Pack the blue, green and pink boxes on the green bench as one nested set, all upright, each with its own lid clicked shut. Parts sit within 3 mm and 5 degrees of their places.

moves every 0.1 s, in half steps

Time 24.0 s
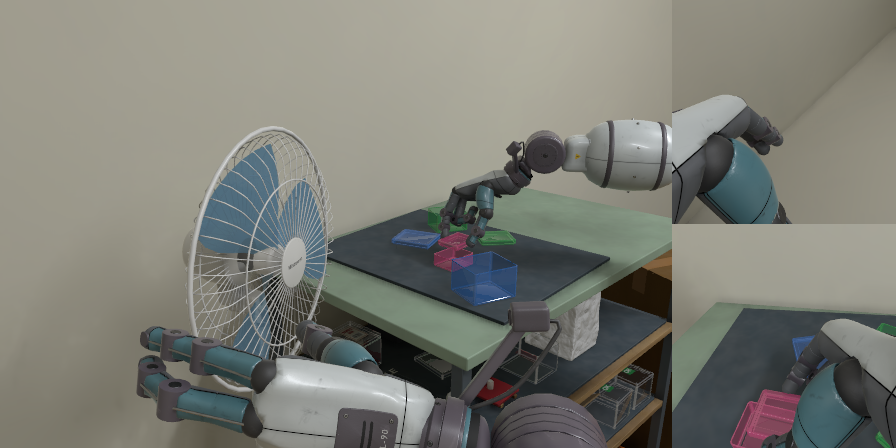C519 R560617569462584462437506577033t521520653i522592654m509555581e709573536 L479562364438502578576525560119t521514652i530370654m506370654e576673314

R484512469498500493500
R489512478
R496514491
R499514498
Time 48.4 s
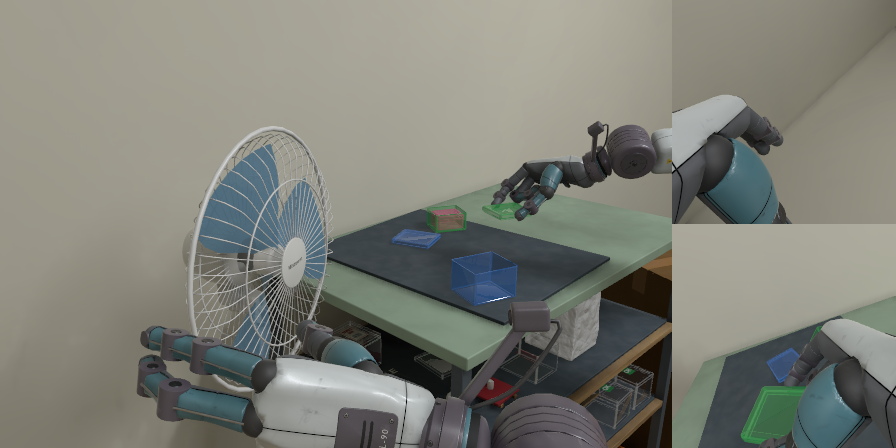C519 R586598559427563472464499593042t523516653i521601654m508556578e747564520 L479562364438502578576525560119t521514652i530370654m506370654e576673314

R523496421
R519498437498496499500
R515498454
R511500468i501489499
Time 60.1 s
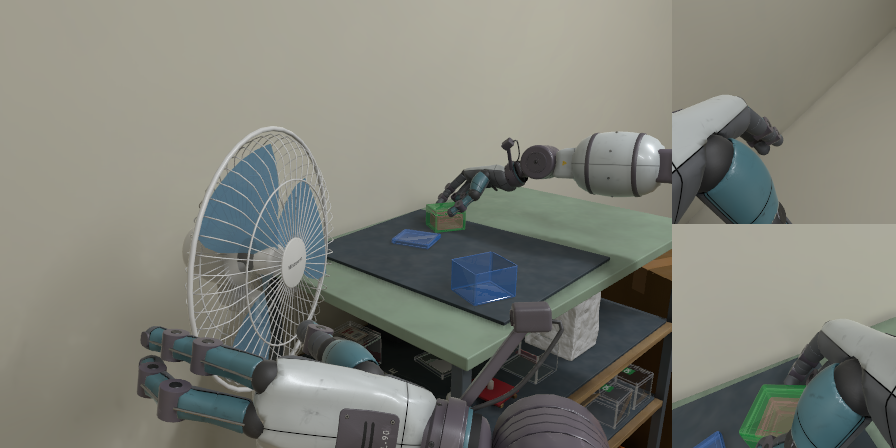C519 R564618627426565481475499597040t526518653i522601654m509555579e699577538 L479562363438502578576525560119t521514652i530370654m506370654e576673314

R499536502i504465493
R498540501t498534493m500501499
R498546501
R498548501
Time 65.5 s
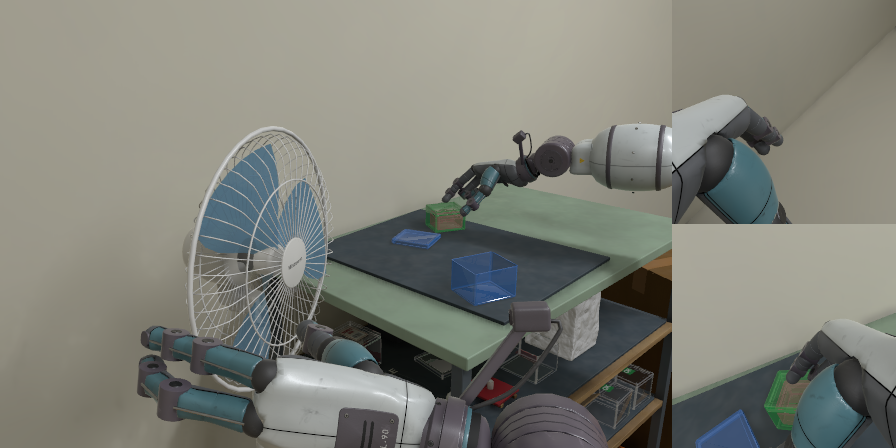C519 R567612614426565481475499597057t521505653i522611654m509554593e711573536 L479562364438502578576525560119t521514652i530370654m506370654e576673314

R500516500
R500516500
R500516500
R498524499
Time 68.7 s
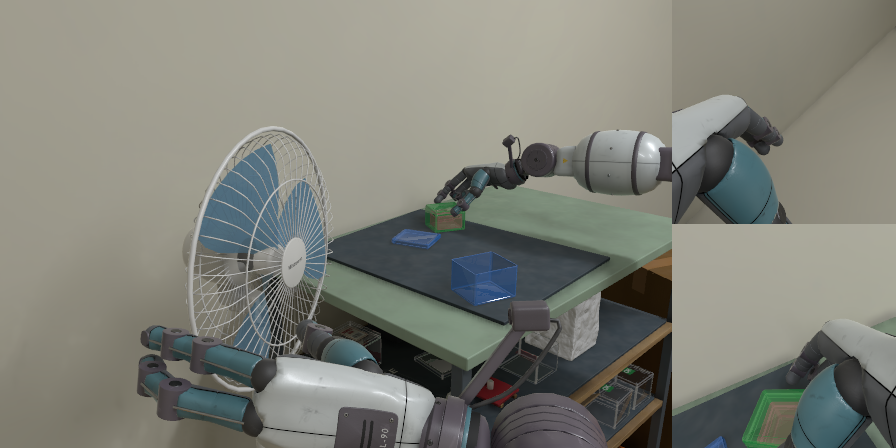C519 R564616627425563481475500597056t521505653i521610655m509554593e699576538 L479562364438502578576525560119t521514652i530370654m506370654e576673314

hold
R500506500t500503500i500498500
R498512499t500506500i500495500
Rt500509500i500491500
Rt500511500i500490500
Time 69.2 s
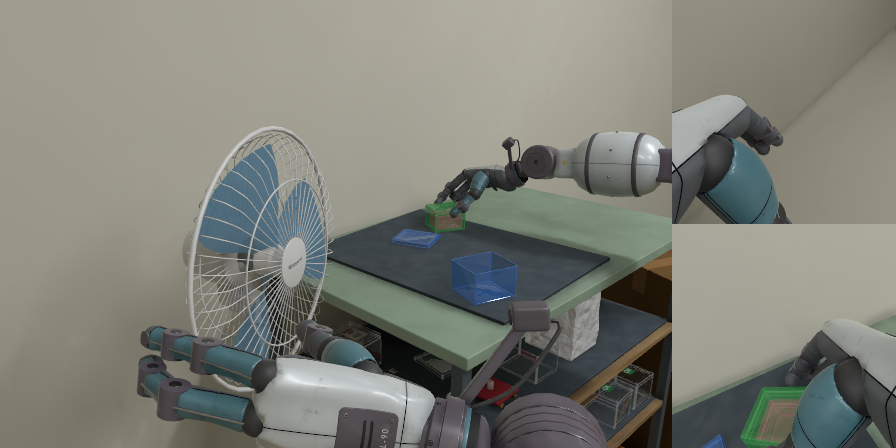C519 R564618627425563481475500597049t521510653i521605655m509554593e699576538 L479562364438502578576525560119t521514652i530370654m506370654e577673314

R500502500t500512500i500489500
Rt500501500i500499500
Rt500503500i501495500m500500498
Rt500508500i501491500m500499496
Rt500509500
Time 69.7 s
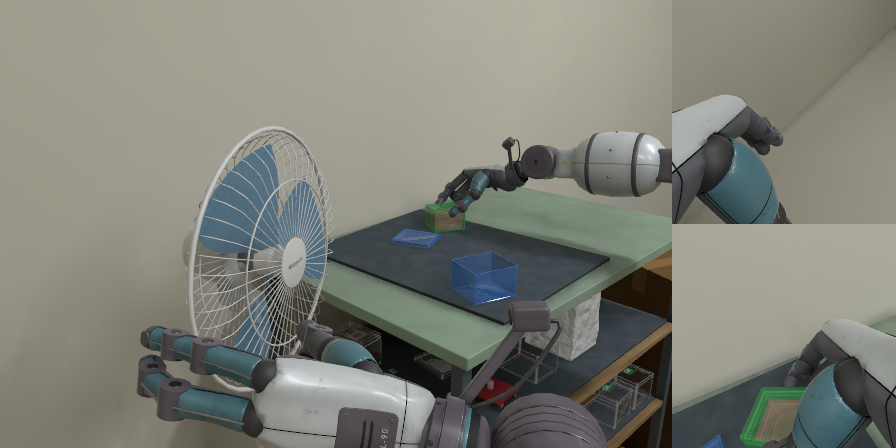C519 R564618627425563481475500597043t522514653i521601655m509554591e699576538 L479562364438502578576525560119t521514652i530370654m506370654e577673314

R500500500t500512499i501489499m500500496
R501494498i501489499m500500496
R502484494m500500496
R505472481m500500496
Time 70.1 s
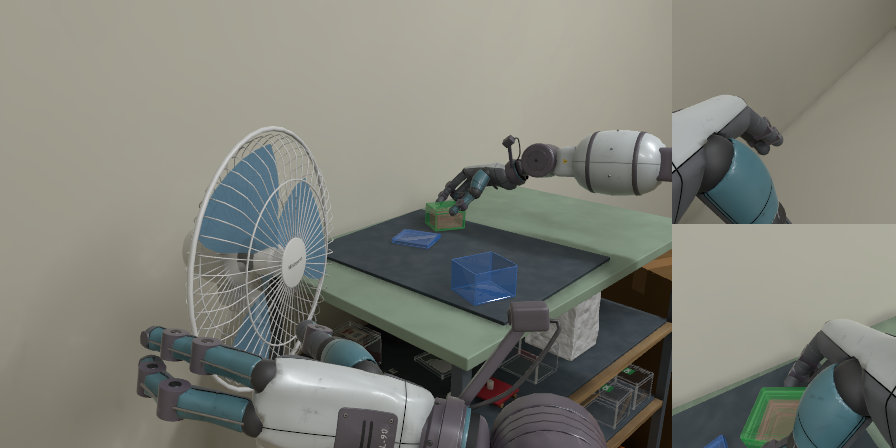C519 R564616626425563481475500597041t521515653i521600655m509554586e700576538 L479562364438502578576525560119t521514652i530370654m506370654e577673314

R511462466500498500500
R519458445500496500500t501511499m500500496
R526460428500494500500
R528466412500492500500m500500496
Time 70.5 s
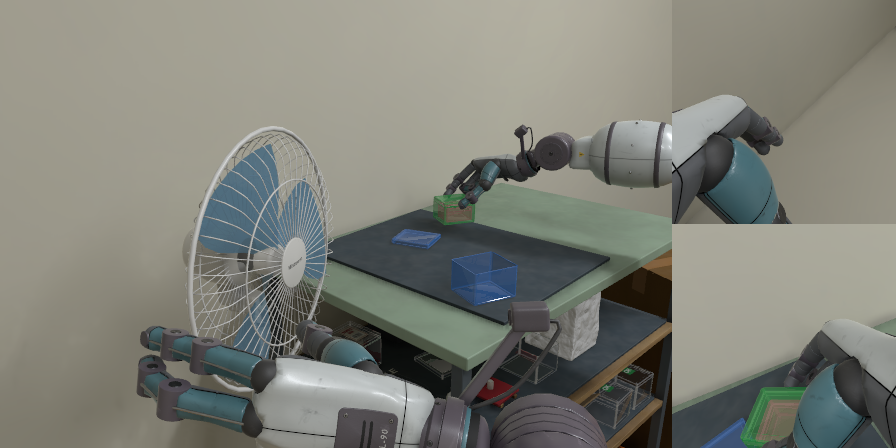C519 R568608614425563479473500596042t521515653i521600655m509554581e710572536 L479562364438502578576525560119t521514652i530370654m506370654e577673314

R531468403500492500500
R532472397500492500500m500501498
R535476395498492499500
R535480395498492501500
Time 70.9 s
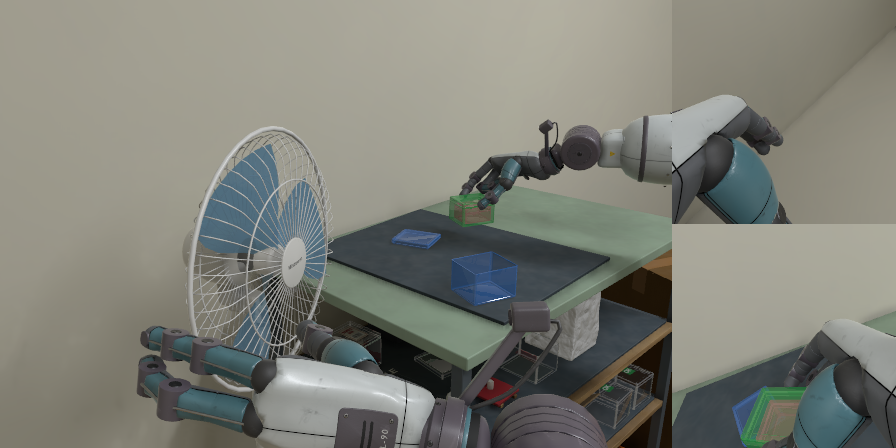C519 R575602594426563477469499595042t521515653i521600655m509555579e725569531 L479562364438502578576525560119t521514652i530370654m506370654e577673314

R535482395498492501500
R533486395498492499500
R533486395498492499500e560492471
R533488395500492500500e560496469
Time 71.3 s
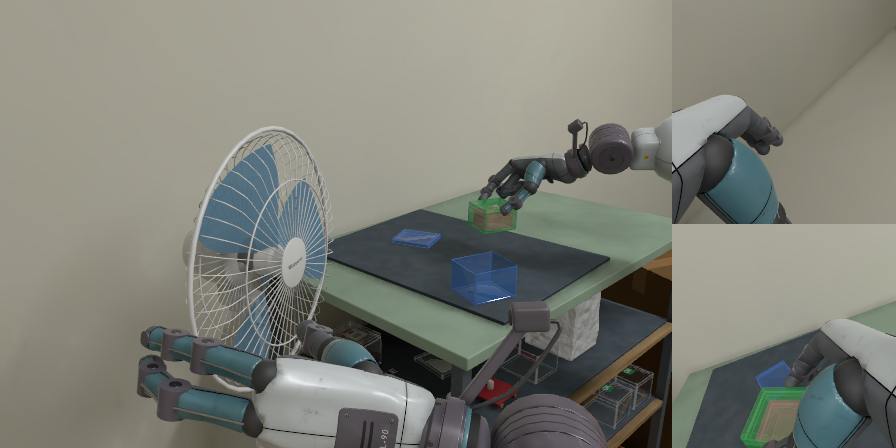C519 R582600572427563474465499594042t521515653i521600655m509555579e739566525 L479562364438502578576525560119t521514652i530370654m506370654e576673314

R535490395500492500500e555496467
R533490401498492499500
R531496409
R523496421498496499500
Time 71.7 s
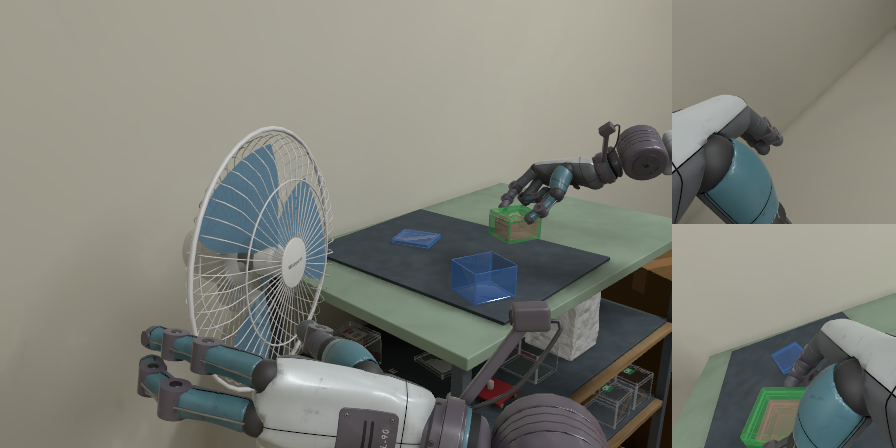C519 R589598553428563471463499593042t521515653i521600655m509555579e750564518 L479562364438502578576525560119t521514652i530370654m506370654e576673314

R517498436
R515498454
R511498468
R507500483
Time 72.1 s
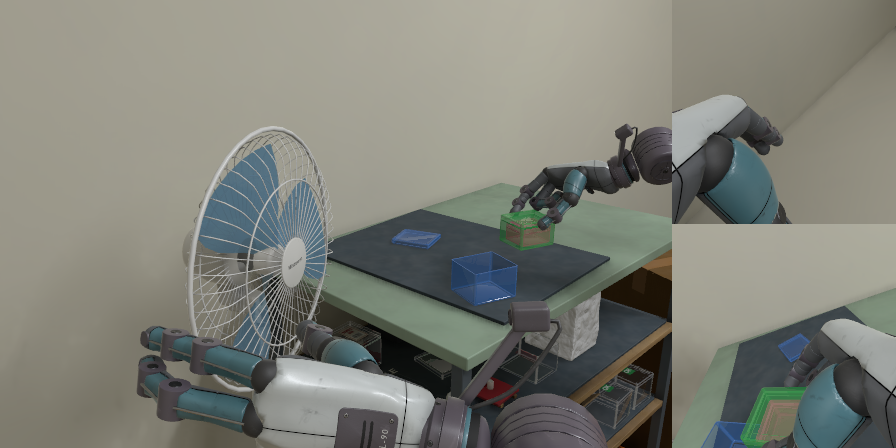C519 R591597544428563471462500592042t521515653i521600655m509555579e754563515 L479562364438502578576525560119t521514652i530370654m506370654e576673314

hold
R498502499500498500500
hold
hold
R500498500
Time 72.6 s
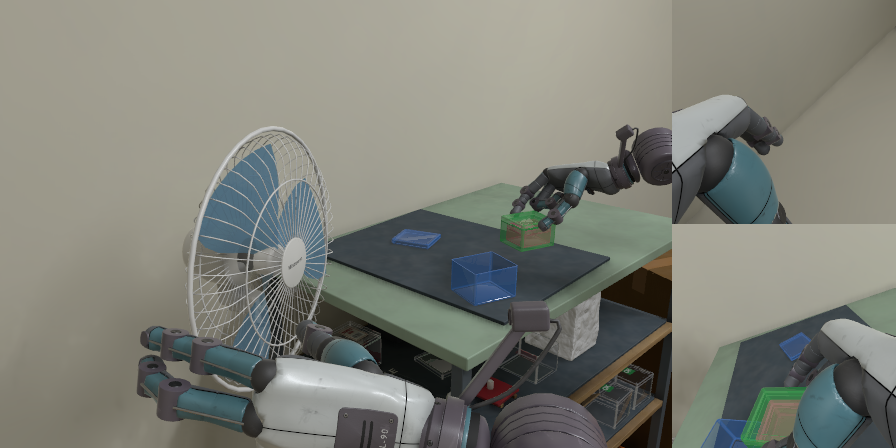C519 R591598544428563470461500592042t521515653i521600655m509555579e755563515 L479562364438502578576525560119t521514652i530370654m506370654e576673314

R498498499
R486500492
R472500482
R454500471
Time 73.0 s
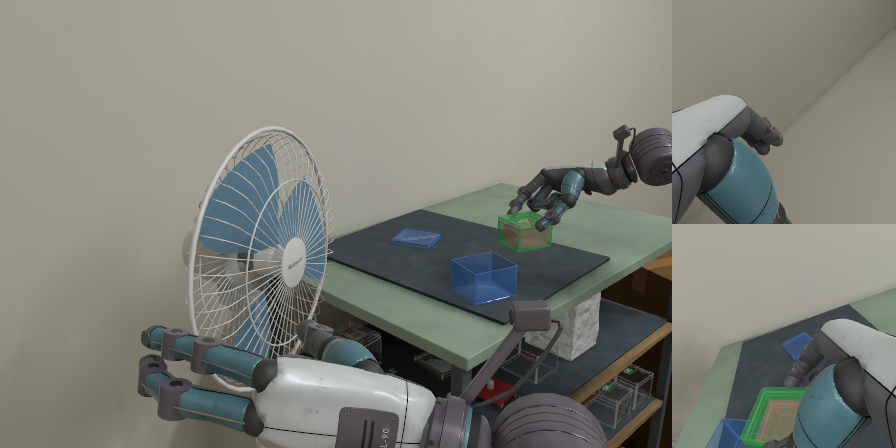C519 R589597542428563470461500592042t521515653i521600655m509555579e752564516 L479562364438502578576525560119t521514652i530370654m506370654e576673314

R441500465
R434504461
R432506461
R438508462
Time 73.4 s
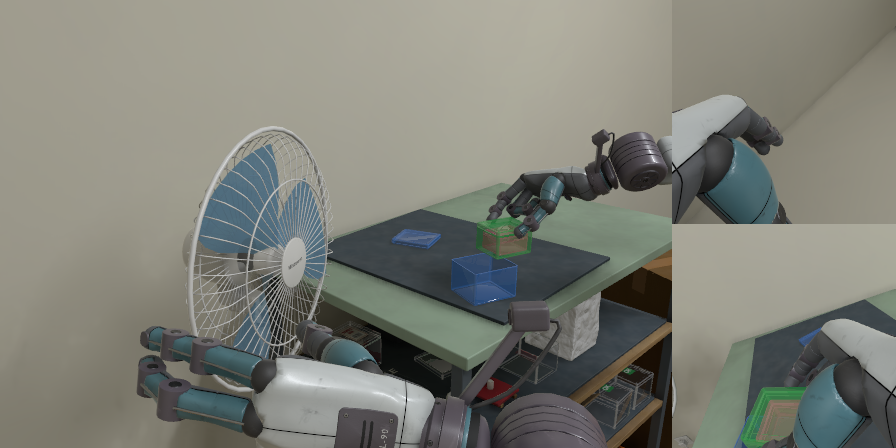C519 R576598535428563470461500592042t521515653i521600655m509555579e741566524 L479562364438502578576525560119t521514652i530370654m506370654e576673314

R447508467
R461508475
R474510482
R488510491
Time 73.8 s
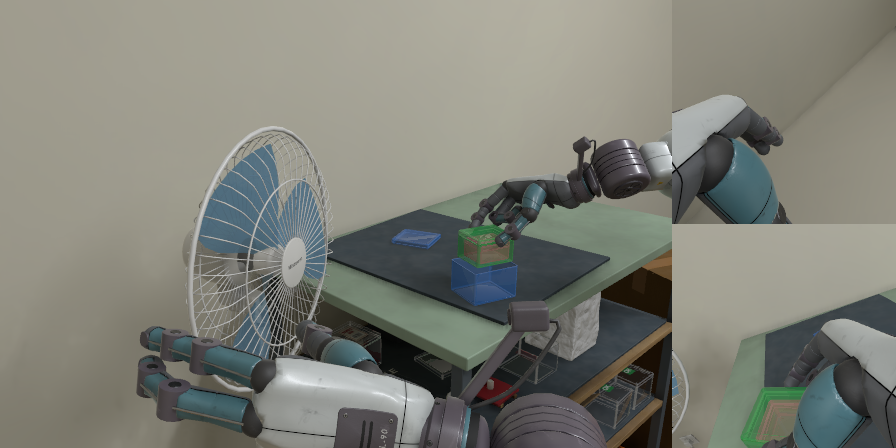C519 R568600530428563470461500592042t521515653i521600655m509555579e732567528 L479562364438502578576525560119t521514652i530370654m506370654e576673314

R497514497
R500518500
R500524500
R500530500
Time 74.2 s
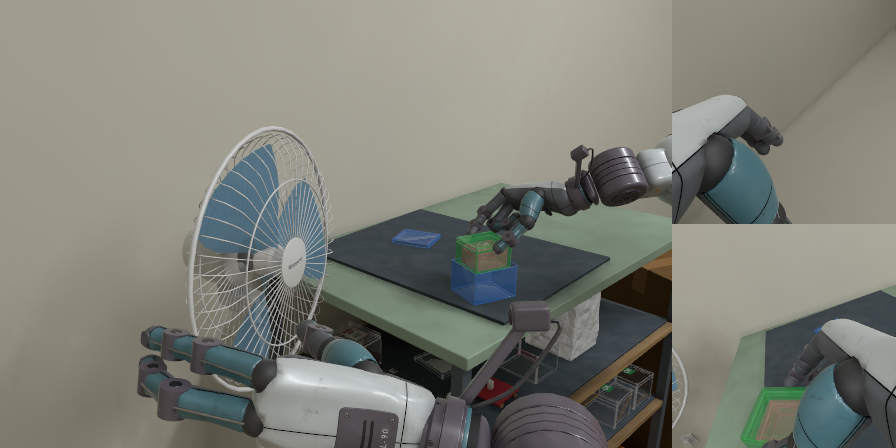C519 R567604529428563470461499592042t521515653i521600655m509555579e731568529 L479562364438502578576525560119t521514652i530370654m506370654e576673314

R500534500
R500532500
R500526500
R500518500
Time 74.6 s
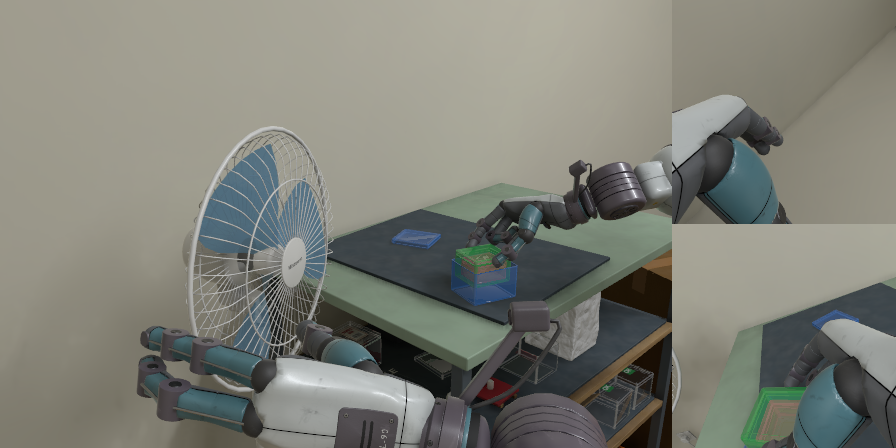C519 R566610529428563470461499592042t521515653i521600655m509555579e731568529 L479562364438502578576525560119t521514652i530370654m506370654e576673314

R500510500
R502506501
R502502501
hold
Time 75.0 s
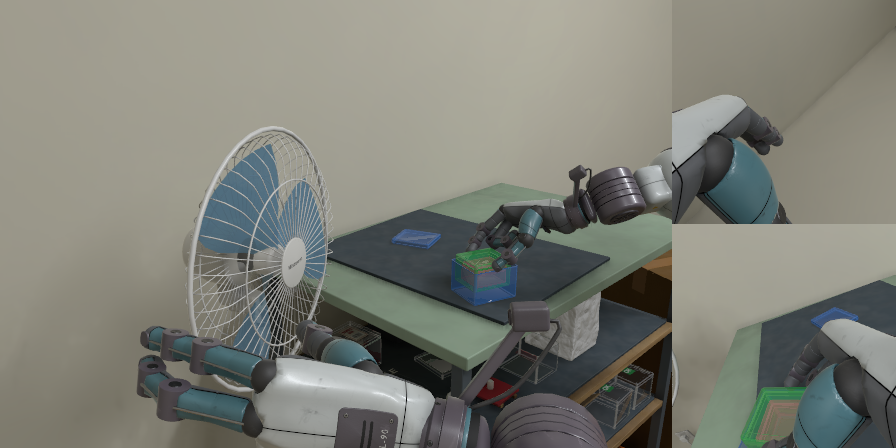C519 R567612529428563470461499592042t521515653i521600655m509555579e731569529 L479562364438502578576525560119t521514652i530370654m506370654e576673314

hold
Rt502509500i501491500m500501500
R500502500t500503500i500497500
Rt500499500i500501500m500499500
Rm500499500
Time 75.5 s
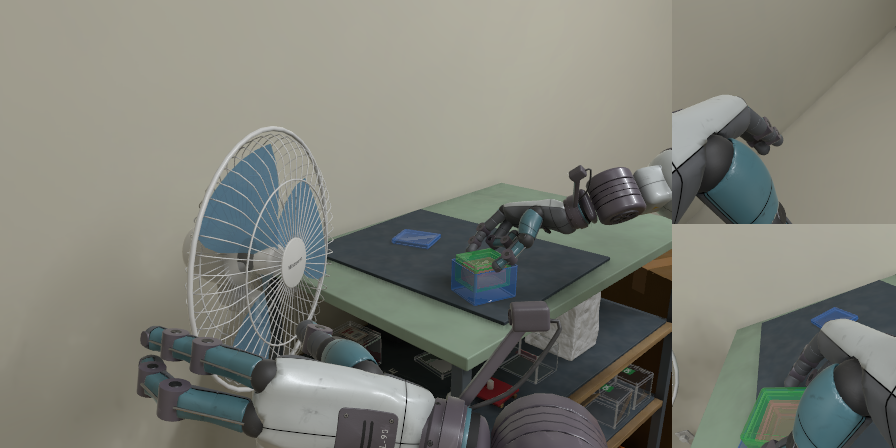C519 R567612529428563470461499592044t522514653i521601655m509555579e731569529 L479562364438502578576525560119t521514652i530370654m506370654e576673314

R500498500
R500496500t499499500i500501500
R500492500t499497500i500502500
R500488500t500493500i500507500m500500503
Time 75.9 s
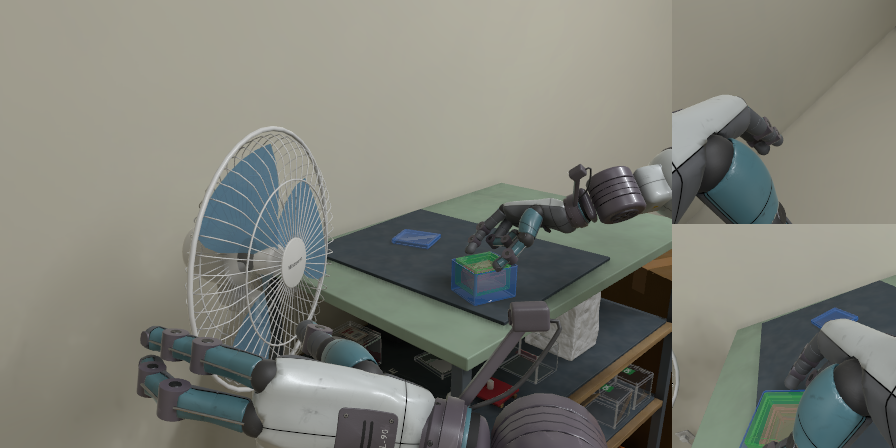C519 R567611529428563470461499592045t521513653i521603655m509555579e731568529 L479562364438502578576525560119t521514652i530370654m506370654e576673314

R500490500t500491500i500509500m500500507
Rt500490500i500510500m500498509
Rt500490500i500510500m500499509
Rt500489500i500510500m500500507
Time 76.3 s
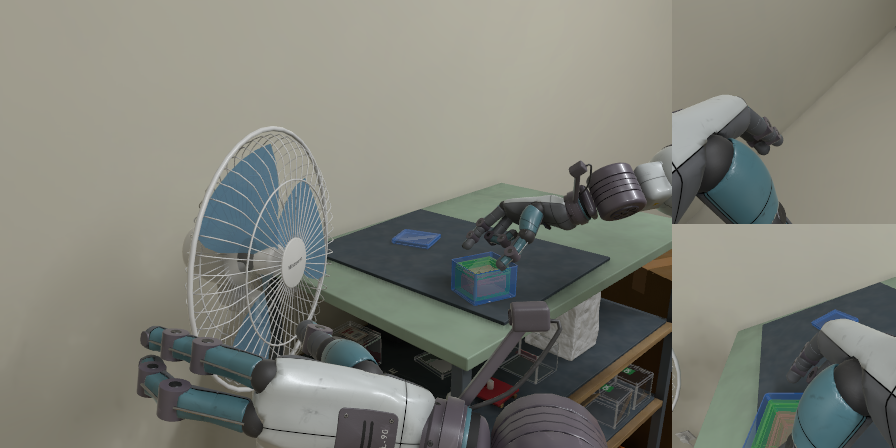C519 R567610529428563470461499592059t521503653i521613655m509553587e731568529 L479562364438502578576525560119t521514652i530370654m506370654e576673314

hold
Ri501504500
R499498502t501501500i501499500m500501501
R497486512t500501500
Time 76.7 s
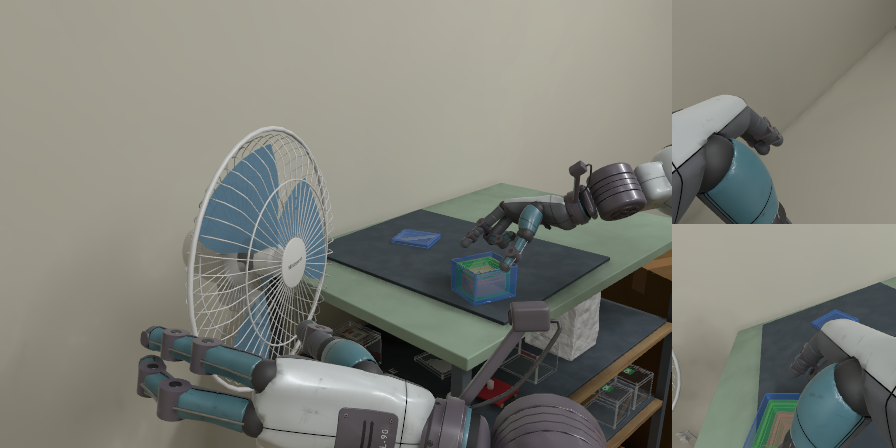C519 R567610529428563470461499592073t521494653i521622655m509554592e731568529 L479562364438502578576525560119t521514652i530370654m506370654e576673314

R494472523500502500500t500508501i500493501m500500499
R490462543500508500500t500501500i500500499m500500501
R488460559500516500500t500501500i500499500
R484468574501524498500t500511501i500489501m500500499
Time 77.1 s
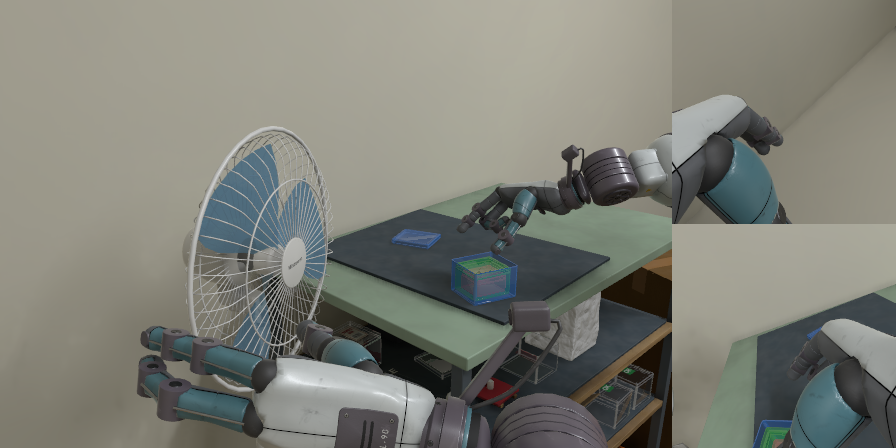C519 R565604535427563473465500594067t521498654i522618655m509554592e729568530 L479562364438502578576525560119t521514652i530370654m506370654e576673314

R480480582501532498500t500499500i500499500m499500500
R480496582501538498500t500501500i500498500m500500499
R481508576501538498500t500495499i500506499m500500501e449504519
R483520572501538498500e445504518
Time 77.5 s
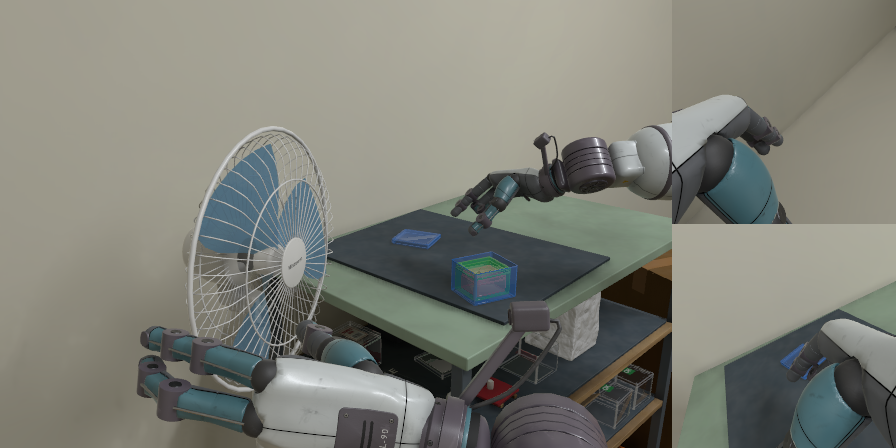C519 R561601552424564489486500599064t521500654i521615655m508554592e721569533 L479562364438502578576525560119t521514652i530370654m506370654e576673314

R481522571501540498500e439506519
R481532569501540496500
R479534571501540496500
R480538573501538498500
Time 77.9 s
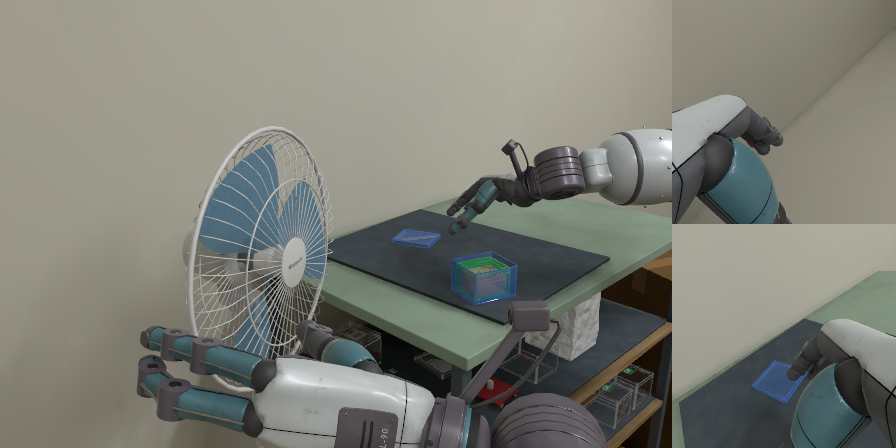C519 R557607569425566512516500599067t521498653i522617655m508554593e708571537 L479562364438502578576525560119t521514652i530370654m506370654e576673314

R480540575501538498500
R479542577501536498500
R478540575501534498500
R482532568501526498500e438508506
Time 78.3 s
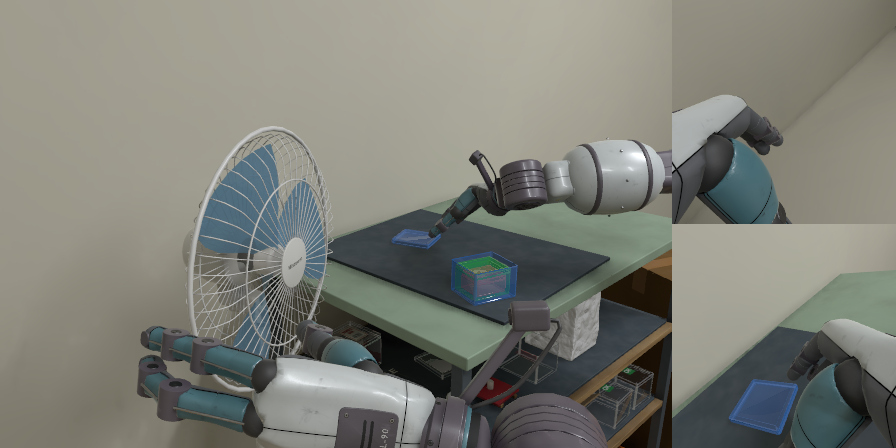C519 R553615586431566529539501592067t521498653i522617655m508554593e694575539 L479562364438502578576525560119t521514652i530370654m506370654e576673314

R484524558501518498500
R490514545
R494510531500504500500
R497504518
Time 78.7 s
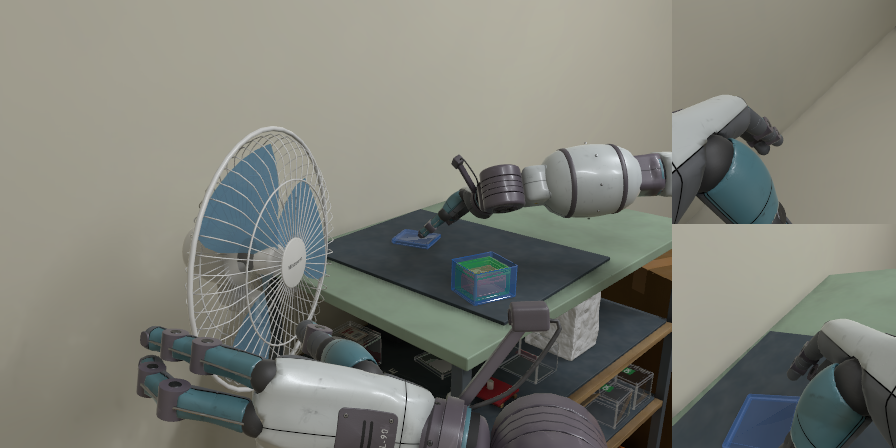C519 R551618596434567534547501588067t521498653i522617655m508554593e687576539 L479562364438502578576525560119t521514652i530370654m506370654e576673314

R498502506502502501500
hold
hold
R485510508
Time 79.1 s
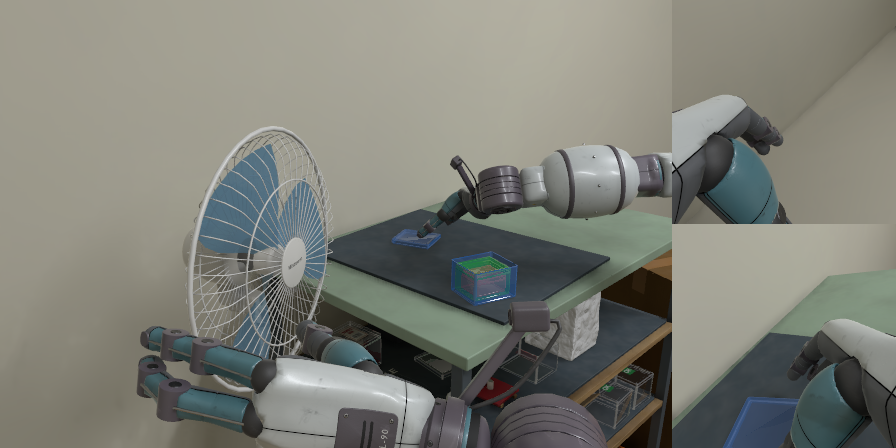C519 R551619596434567535547500588067t521498653i522617655m508554593e687576539 L479562364438502578576525560119t521514652i530370654m506370654e576673314

R472522517
R463534521
R468536520500502500500
R478528513
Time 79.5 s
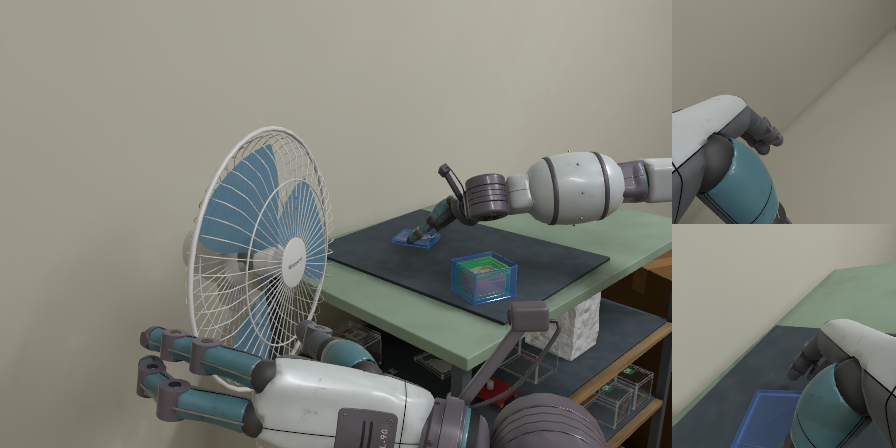C519 R544624600435567535548500588067t521498653i522617655m508554593e680579539 L479562364438502578576525560119t521514652i530370654m506370654e576673314

R487516509
hold
hold
hold
R500504500t500501500i500499500
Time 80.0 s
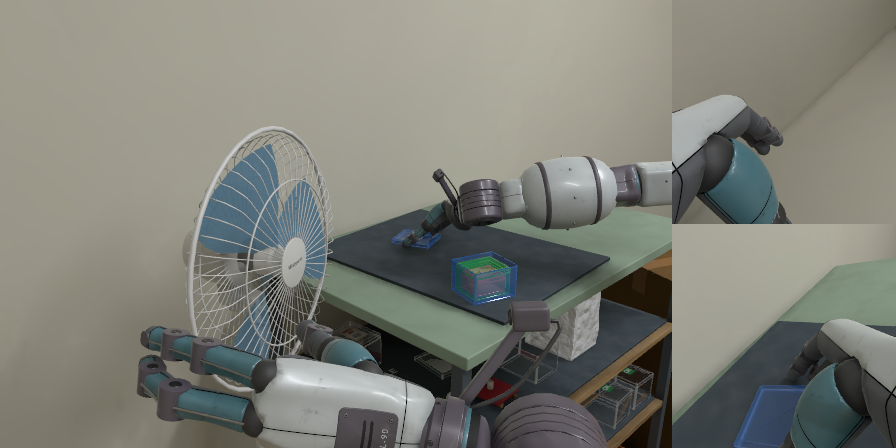C519 R543627601435567536548500588067t521498653i522617655m508554593e677580539 L479562364438502578576525560119t521514652i530370654m506370654e576673314

R500506500t500504500i500495500
R500506500t500508500i500492500
Rt500510500i500490500
Rt500510500i500490500
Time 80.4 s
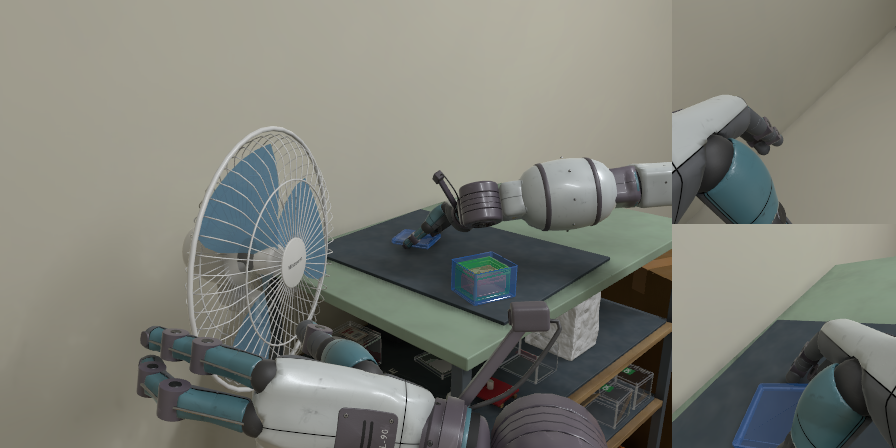C519 R543627601435567536548500588056t522505653i522609655m508554593e677580539 L479562364438502578576525560119t521514652i530370654m506370654e576673314

Rt500510500i500491500
R500502500t500501500i500498500m500500499
R500504500t500503500i501495500m500500496
hold
Rt499506500i500494500m500500496
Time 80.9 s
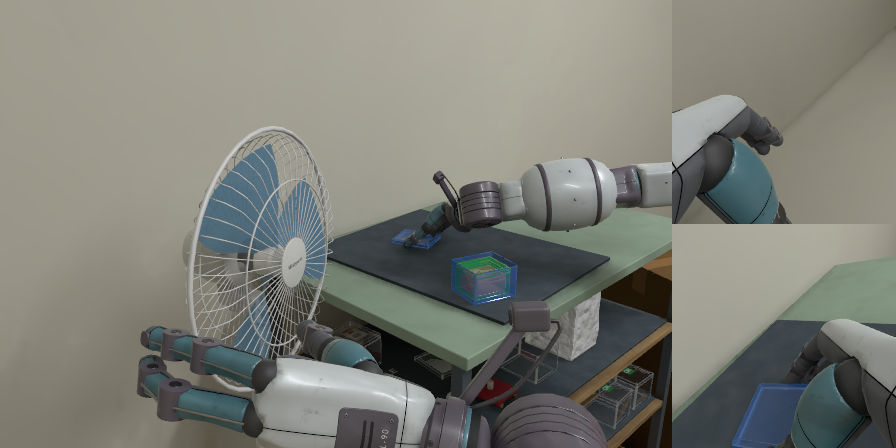C519 R543628601435567536548500588054t522506653i522607655m508554590e677580539 L479562364438502578576525560119t521514652i530370654m506370654e576673314

R503494497501498498500t499507500i500494500m500500496
R506482491501494498500
R517472484500490500500m500500496
R528468474500484500500
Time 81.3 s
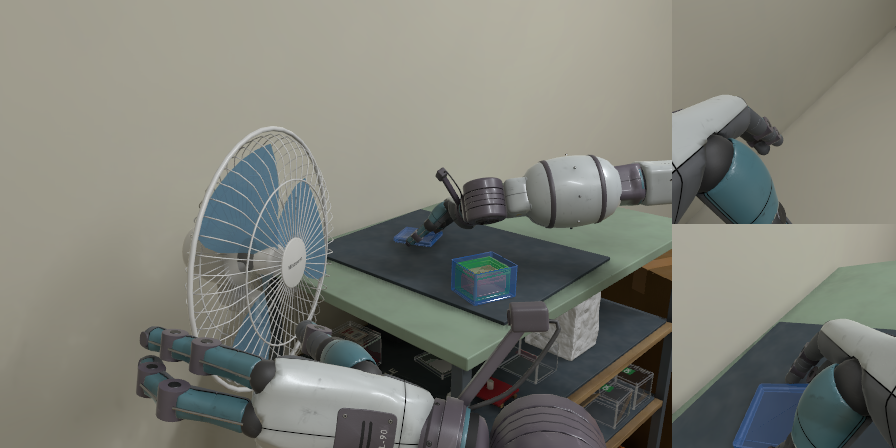C519 R544625599434567534545499589053t521507653i522607655m508554586e681579539 L479562364438502578576525560119t521514652i530370654m506370654e576673314

R541466463500474500500i500493500m500500496
R550464453500468500500
R558462445498464499500
R562464438498462499500
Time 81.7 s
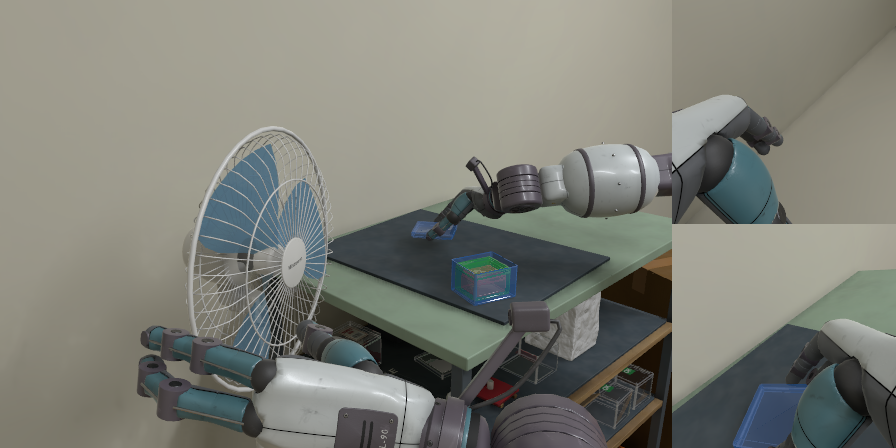C519 R554618590429567520526499596053t521507653i521607654m508554582e699575538 L479562364438502578576525560119t521514652i530370654m506370654e576673314

R565464435499460502500
R568468433499458502500
R568470432498458499500
R571472428498458499500
